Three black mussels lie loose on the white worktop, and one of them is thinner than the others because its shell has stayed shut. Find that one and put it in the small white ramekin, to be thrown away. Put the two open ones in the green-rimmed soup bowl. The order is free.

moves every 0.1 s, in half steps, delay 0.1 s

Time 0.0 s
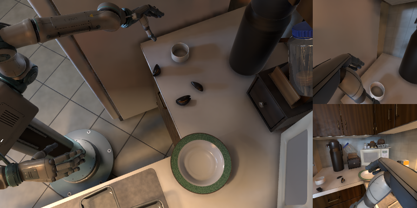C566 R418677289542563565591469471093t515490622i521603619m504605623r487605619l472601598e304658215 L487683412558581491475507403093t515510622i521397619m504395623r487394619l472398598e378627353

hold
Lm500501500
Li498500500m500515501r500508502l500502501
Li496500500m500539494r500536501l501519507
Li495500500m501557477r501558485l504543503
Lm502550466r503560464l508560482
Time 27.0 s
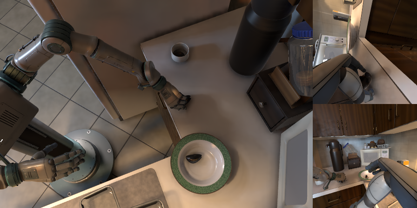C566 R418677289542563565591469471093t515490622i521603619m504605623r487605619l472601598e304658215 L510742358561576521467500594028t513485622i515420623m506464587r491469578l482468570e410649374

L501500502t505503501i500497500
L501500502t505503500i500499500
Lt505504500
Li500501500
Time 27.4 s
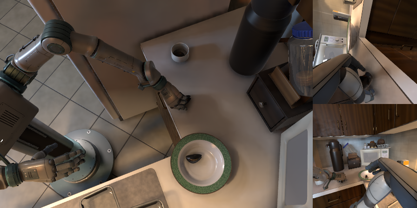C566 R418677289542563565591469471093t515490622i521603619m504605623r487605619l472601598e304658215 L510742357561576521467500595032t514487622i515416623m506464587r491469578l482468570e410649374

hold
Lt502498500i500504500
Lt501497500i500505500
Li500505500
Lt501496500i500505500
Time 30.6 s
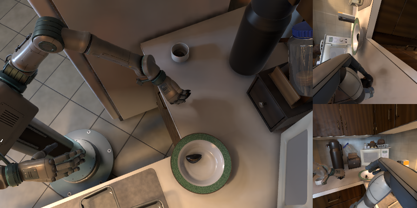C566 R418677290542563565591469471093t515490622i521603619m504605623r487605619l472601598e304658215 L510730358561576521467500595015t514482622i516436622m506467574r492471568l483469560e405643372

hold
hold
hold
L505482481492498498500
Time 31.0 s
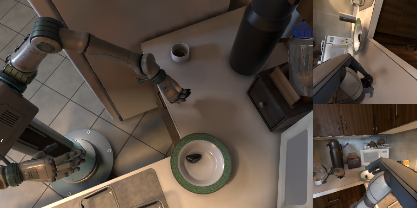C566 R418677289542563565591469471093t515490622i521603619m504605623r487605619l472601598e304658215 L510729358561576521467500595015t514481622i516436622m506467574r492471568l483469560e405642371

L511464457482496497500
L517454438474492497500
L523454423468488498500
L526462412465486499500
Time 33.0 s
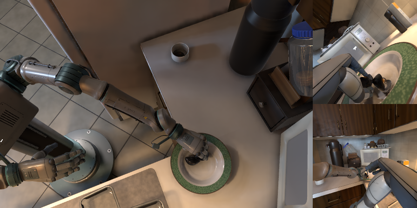C566 R418677290542563565591469471093t515490622i521603619m504605623r487605619l472601598e304658215 L527734295550584477433554551012t513480622i516439622m507467570r492471564l483469557e417670348

L501502502500500500500t503483496i502513496
hold
Li502515496
Lt502485496
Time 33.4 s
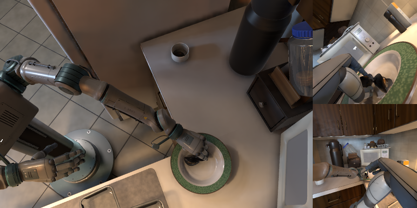C566 R418677289542563565591469471093t515490622i521603619m504605623r487605619l472601598e304658215 L527735295550583477433554551012t514479622i516437622m507467570r492471564l483469557e417670348

hold
Lt501489498i502512497
Lt501496499i501504499r500500499l500500501
Lt500501500i500499500r500500499l500500499
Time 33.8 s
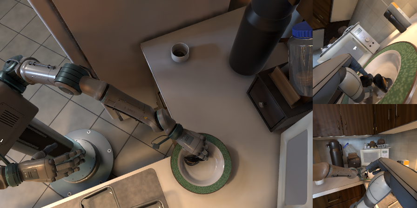C566 R418677289542563565591469471093t515490622i521603619m504605623r487605619l472601598e304658215 L527735295550584477433554551012t514479622i516437622m507467570r492471564l483469557e417670348

L500498500t500503500i500497500r499500500l501500500
L500494500t500505500i500495500r499500500l501500500
L498478501t501510500i500485500m500500506r500500503l500500502
L495460503t501505500i499487500m500499505r500499509l499500509
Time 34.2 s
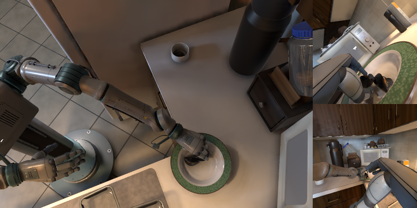C566 R418677289542563565591469471093t515490622i521603619m504605623r487605619l472601598e304658215 L527734296550584477433554551015t514481622i516434622m507467570r492471564l483469556e416670348

L486442505t501501500i499491500m500498511l500500507
L475430510m500497509r499498508l500499509
L456426517499500498500t500498500m500497508r499498505l500498507
L439432525m500499505r500499503l500498506
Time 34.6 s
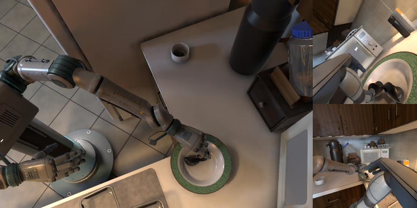C566 R418677289542563565591469471093t515490622i521603619m504605623r487605619l472601598e304658215 L524723297550583477433554551028t515486622i515420623m507466581r492470574l483470564e413660351

L428446530497500495500m500499504r500499502l500499502
L423462531498500493500r500500501l500499502
L429474533498500493500
L438480529497500495500
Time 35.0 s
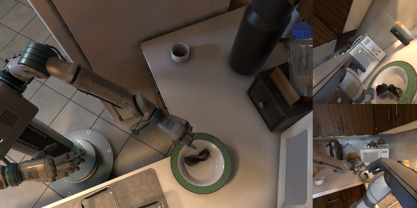C566 R418677290542563566591469471093t515490622i521603619m504605623r487605619l472601598e304658215 L510710303553581475436558550028t515485622i515420623m507464586r491469578l482468569e399642349

L449484521
L460488516499500498500
L477494508
hold
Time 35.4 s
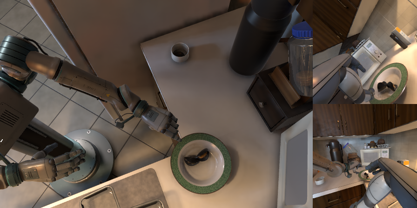C566 R418677290542563565591469471093t515490622i521603619m504605623r487605619l472601598e304658215 L499706308556579474438561549028t515485622i515420623m507464586r491469579l482468570e390635348

hold
hold
hold
hold
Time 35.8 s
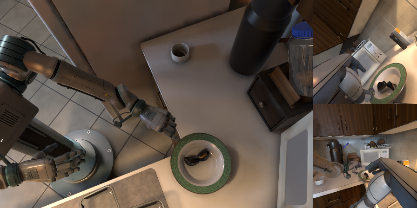C566 R418677289542563565591469471093t515490622i521603619m504605623r487605619l472601598e304658215 L497706308556578474438561549028t515485622i515420623m507464586r491469579l482468570e389634349

hold
hold
hold
hold
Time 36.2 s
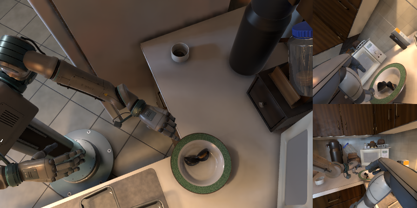C566 R418677289542563565591469471093t515490622i521603619m504605623r487605619l472601598e304658215 L497706308556578474438561549028t515485622i515420623m507464586r491469579l482468570e389634349

hold
hold
hold
hold
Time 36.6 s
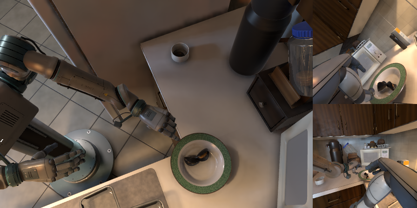C566 R418677289542563565591469471093t515490622i521603619m504605623r487605619l472601598e304658215 L497706308556578474438561549028t515485622i515420623m507464586r491469579l482468570e389634349

done
